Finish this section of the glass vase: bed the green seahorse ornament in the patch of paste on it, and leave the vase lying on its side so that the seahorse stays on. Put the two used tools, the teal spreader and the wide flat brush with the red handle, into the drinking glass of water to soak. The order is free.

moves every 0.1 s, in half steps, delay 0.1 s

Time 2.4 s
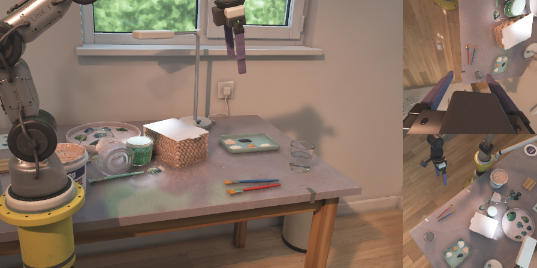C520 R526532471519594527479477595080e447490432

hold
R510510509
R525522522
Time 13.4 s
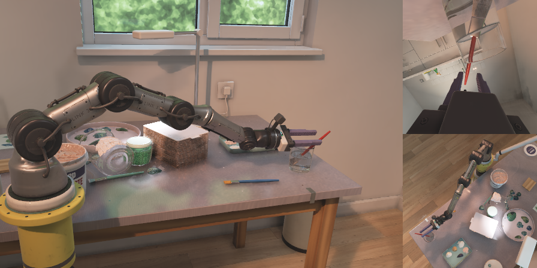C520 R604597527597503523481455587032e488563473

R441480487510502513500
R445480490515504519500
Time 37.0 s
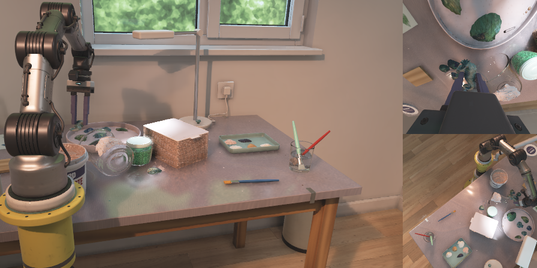C520 R405598544498597477600501493028e413510492

R534450474501468497500
R540458467500466500500
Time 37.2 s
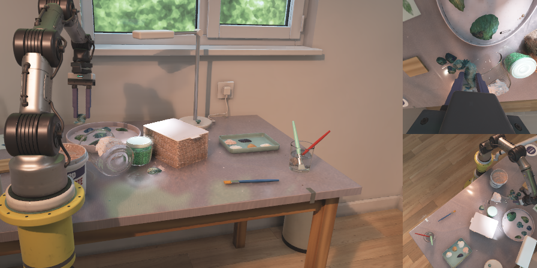C520 R408592541501597477600500505028e414506489

R546470462500466500500
R551480457499468498500
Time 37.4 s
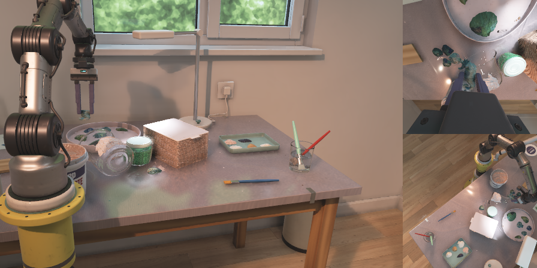C520 R413587537504597478598500518028e415501484

R551492457497468499500
R550502460497468499500e515486465
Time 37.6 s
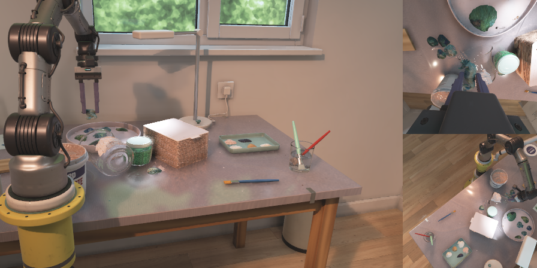C520 R419586532507597478595500530028e417498480

R550512460499470498500e513492466
R548518461499470498500
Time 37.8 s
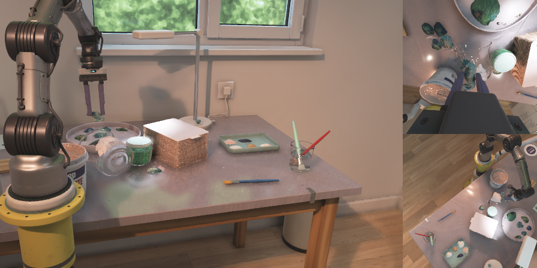C520 R424587528510597479591500542028e419496476

R543530463497470499500
R534538469497472499500
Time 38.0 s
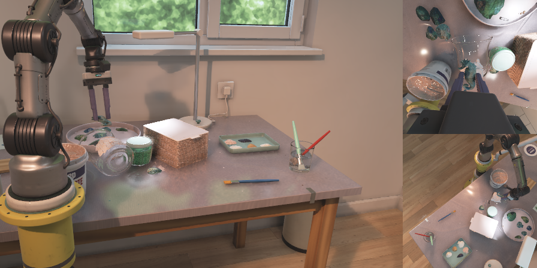C520 R430589524513597480585500552028e420495472

R524542480497482497500
R513540490499490498500
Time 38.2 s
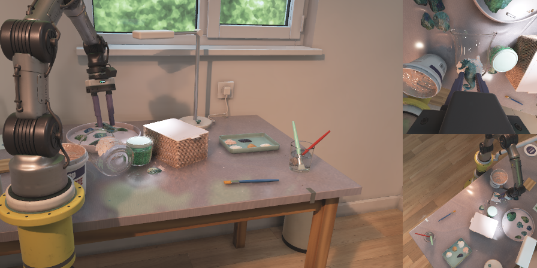C520 R433594521515597480580500560028e422495471

R505528496500494500500
R502514499
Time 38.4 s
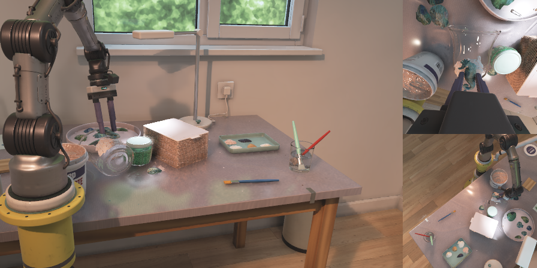C520 R434598520516597480578500563028e422496472

R500506500
hold
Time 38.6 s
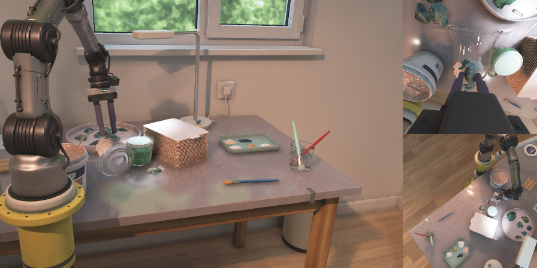C520 R434599520516597480577500563028e422497472

hold
hold
R501510502500498500500
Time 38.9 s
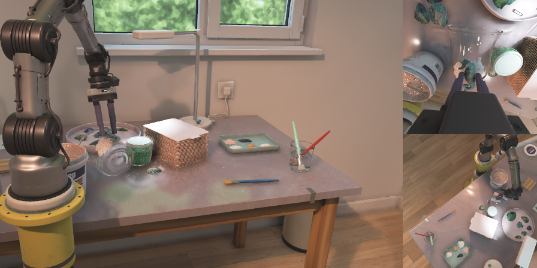C520 R434599520516597480577500563028e422497472

R503518501500496500500
R502518499500496500500
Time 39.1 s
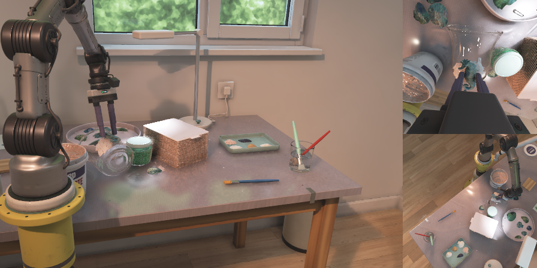C520 R434601520516597480577500564028e422497473

R502516499
R500514500500498500500
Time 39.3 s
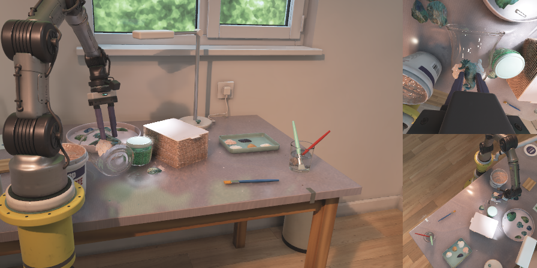C520 R435602520516597481576500565028e422498473

R500508500
R500508500
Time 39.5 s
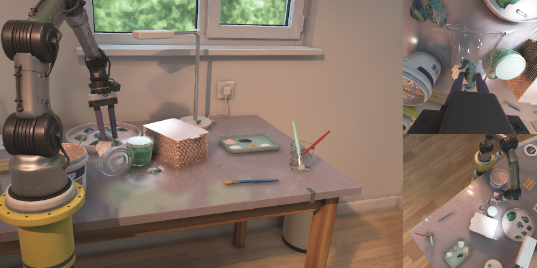C520 R435603520517597481576500565028e422499474

hold
hold
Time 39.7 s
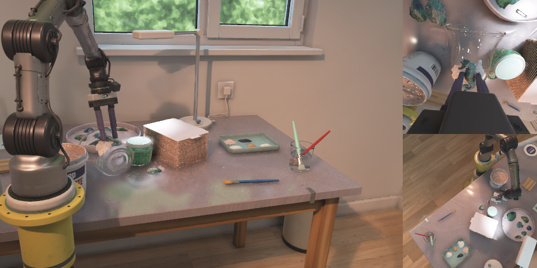C520 R435603520517597481576500565028e422499474

R497504499
R497500499
R500500500500500500500
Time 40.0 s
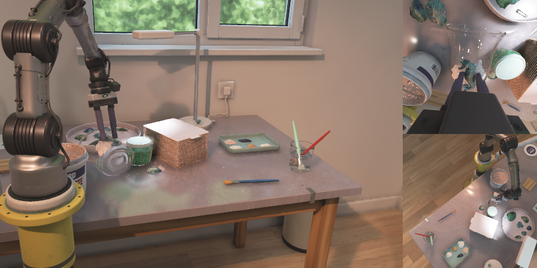C520 R435603520517597481576500565028e422499474

R500500500500500500514
hold
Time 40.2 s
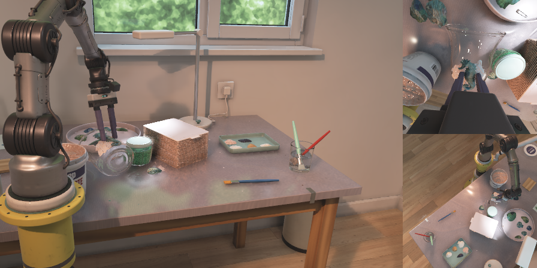C520 R435603520517597481576500565028e422499474

hold
hold
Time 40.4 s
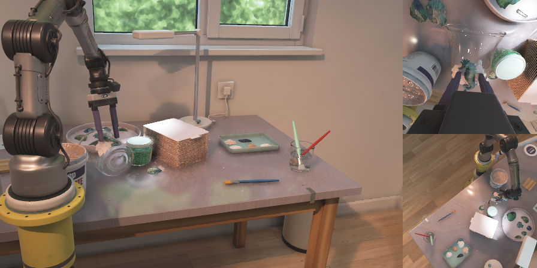C520 R435603520517597481576500565042e422499474

R500496500
R498484501
R498468501500500500538
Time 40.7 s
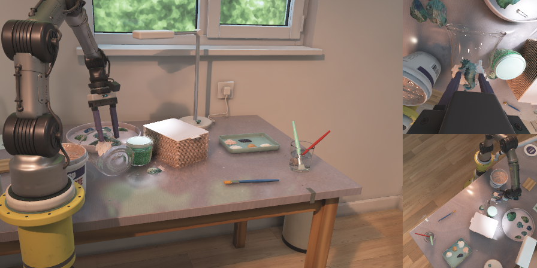C520 R435603520517597481576500565042e422499474

R497448499
R495434498
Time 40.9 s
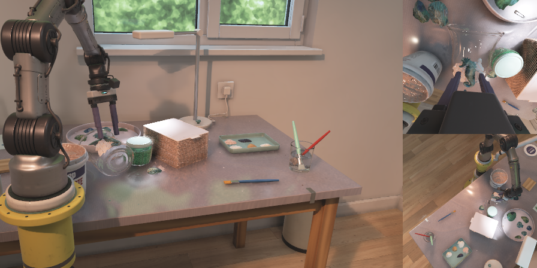C520 R434600520517597481576500565051e422497472

R493422494
R492420493
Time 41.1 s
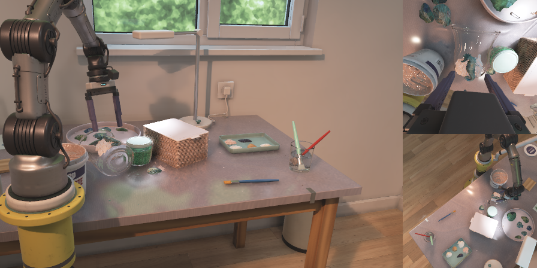C520 R434592520517597481576500566079e422494469

R492428493
R495442494
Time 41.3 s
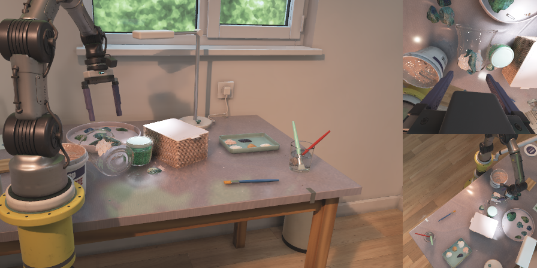C520 R433585519517597481576500565080e421490465

R498468495
R499492498
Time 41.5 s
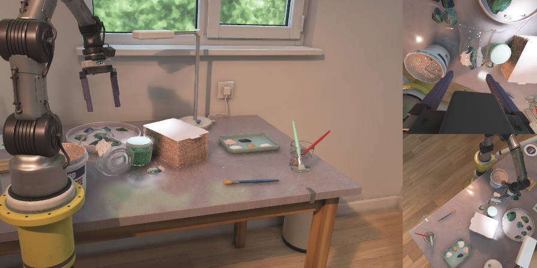C520 R432576518517597481576500565080e421488463

hold
hold
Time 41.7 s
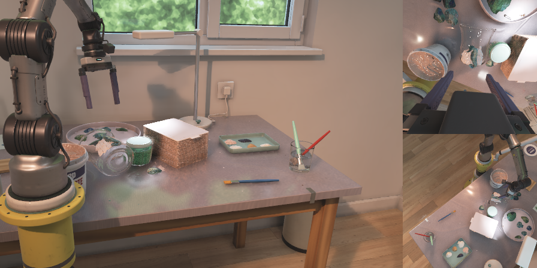C520 R432575518517597481576500565080e421488462

hold
hold
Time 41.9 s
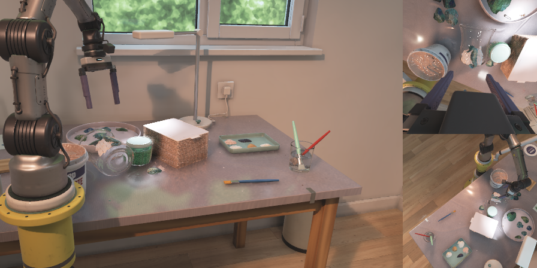C520 R432575518517597481576500565080e421488462

hold
hold
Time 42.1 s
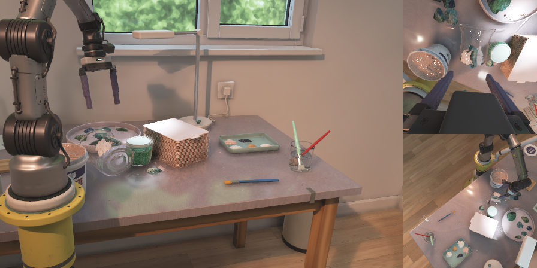C520 R432575518517597481576500565080e421488462

hold
hold
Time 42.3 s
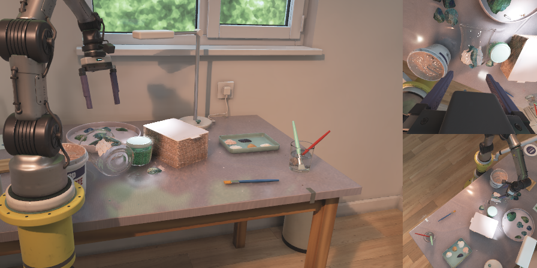C520 R432575518517597481576500565080e421488462

done
